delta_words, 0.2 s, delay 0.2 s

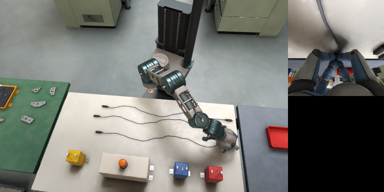R 414 1076 322, 59 81 -7, 65 -42 63, 4, tips 0 -15 154, 14 0 154, 0 8 157, -8 0 157. Base. Camera 1100, -6 85 52, 100 7 0

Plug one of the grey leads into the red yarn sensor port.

R up 6 tipaway 0 close 4t500527480i460500464m500454453r545500453 B500500500
